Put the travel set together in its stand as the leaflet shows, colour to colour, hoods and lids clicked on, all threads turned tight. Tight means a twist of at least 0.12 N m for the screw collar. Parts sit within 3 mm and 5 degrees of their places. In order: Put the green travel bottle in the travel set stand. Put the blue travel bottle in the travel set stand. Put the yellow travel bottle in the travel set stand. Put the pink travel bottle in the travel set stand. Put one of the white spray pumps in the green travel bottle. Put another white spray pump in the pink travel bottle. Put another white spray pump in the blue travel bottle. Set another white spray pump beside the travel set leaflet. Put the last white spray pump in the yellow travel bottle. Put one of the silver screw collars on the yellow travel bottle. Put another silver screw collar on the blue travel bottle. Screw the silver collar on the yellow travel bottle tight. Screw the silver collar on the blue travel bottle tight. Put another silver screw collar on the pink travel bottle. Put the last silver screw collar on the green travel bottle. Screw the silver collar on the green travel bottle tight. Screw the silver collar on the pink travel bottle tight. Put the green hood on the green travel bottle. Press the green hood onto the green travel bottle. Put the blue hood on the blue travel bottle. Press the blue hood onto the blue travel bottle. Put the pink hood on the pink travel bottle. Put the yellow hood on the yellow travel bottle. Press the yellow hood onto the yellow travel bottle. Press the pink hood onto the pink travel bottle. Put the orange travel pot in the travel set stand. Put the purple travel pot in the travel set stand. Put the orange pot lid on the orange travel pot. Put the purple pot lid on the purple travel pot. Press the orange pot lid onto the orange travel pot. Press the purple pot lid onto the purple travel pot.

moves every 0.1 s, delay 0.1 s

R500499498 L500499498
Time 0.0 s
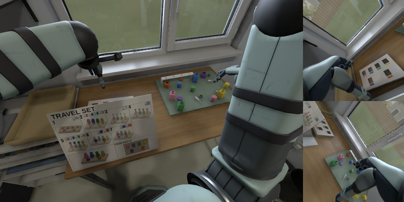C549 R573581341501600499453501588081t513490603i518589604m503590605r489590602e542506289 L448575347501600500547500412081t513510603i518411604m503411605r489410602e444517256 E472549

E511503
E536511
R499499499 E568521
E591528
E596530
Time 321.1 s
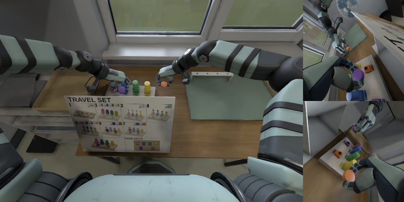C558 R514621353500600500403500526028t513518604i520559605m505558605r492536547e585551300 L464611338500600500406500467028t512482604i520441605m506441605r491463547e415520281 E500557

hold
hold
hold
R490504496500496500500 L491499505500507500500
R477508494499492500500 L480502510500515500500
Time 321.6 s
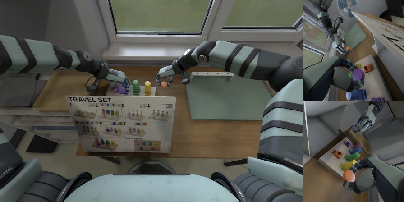C557 R513621353500600500403500524028t512518604i519559605m505558605r492537547e584552301 L463611339500600500404500470028t513482604i520441605m506441605r491463547e415520282 E500557

R464514491498487499500 L473512514500522500500
R457517490498484499500 L473525514500527499500
R453518488499482500500 L477536512500530499500
R453519488498482500500t503517496 L482542509500529500500
R459519489499484500500 L487542506500525500500
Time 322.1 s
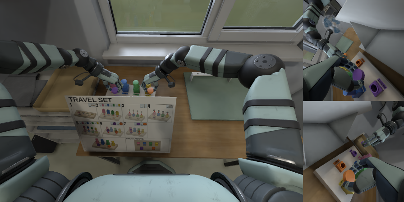C558 R494629348501600497400501499028t512518604i519559605m505558605r492537547e570554306 L452622345501600500401501512028t513482604i520441605m506441605r491463547e416532291 E500557

R467520490499488500500 L490538504501520500500
R482520494500493500500 L494530502501512500500
R494519497 L499523500
R501512499 L502512499
L502503499
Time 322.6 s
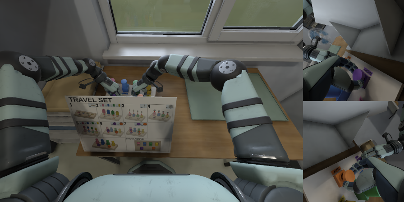C558 R482640344502600496401501484029t513517604i519559605m505558605r492537547e554561309 L448639347501600500407501536028t513482604i520441605m506441605r491463547e420549301 E500557

hold
R501499498
hold
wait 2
Rt500517496
hold
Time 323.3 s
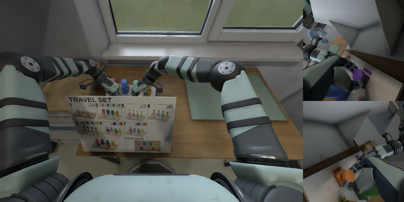C558 R482640344501600496401501484029t513517604i519559605m505558605r492537547e554561309 L448640348501600501407501536028t513482604i520441605m506441605r491463547e420549302 E500557

R502499499
L502499498
R502499499
hold
hold
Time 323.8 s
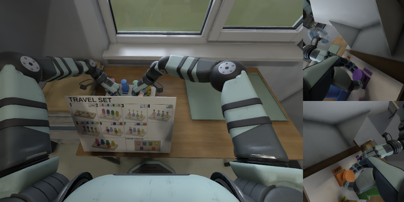C558 R483640345501600496401501484028t512518604i519559605m505558605r492537547e554561309 L448640347501600501407501536028t513482604i520441605m506441605r491463547e420549302 E500557

hold
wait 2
R497502496503500493500 L505500502502500508500
R493504493506500486500e474492498 L508501504504500515500
R494505493505500489500e480497499 L507501502503500512500
R499504496 L503503499
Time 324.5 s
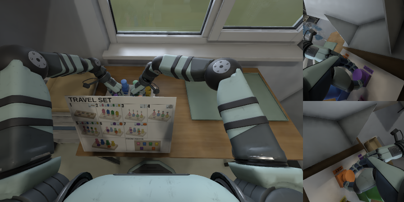C558 R481641343514599501402514485028t512518604i519559605m505558605r492537547e547559309 L450640349487599504407487535028t513482604i520441605m506441605r491463547e428545303 E500557

R503503499501500499500 L499503500
R504502500 L498502501
R505500500500500502500 L497500501500500498500
R506500499499500504500t502517496 L497499500499500496500
R505500499499500506500 L498499499498500495500
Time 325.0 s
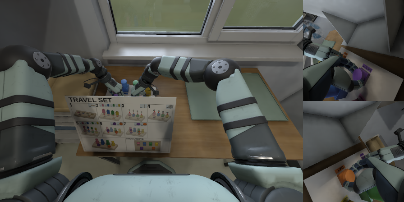C558 R483643343512599501402512485028t512518604i519559605m505558605r492537547e550560309 L449641349490599503407489535028t513482604i520441605m506441605r491463547e426547303 E500557

R503501499499500507500 L498500500497500494500
R502501499499500507500 L500501499497500493500
R501501499499500507500 L501501499498500494500
R500501499
L502500498
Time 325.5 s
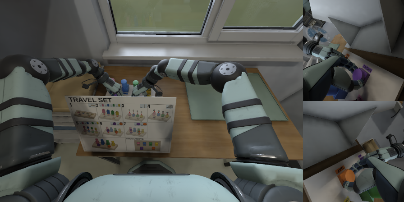C558 R483643343502600500401502485029t512518604i519559605m505558605r492537547e555563310 L449642349499600499407499536028t513482604i520441605m506441605r491463547e422552303 E500557

L502499498500500499500
R500500498
hold
hold
R501499499500502500500t502513497i500493498m500494498 L501499499500502501500t500487497i499507499m499506498
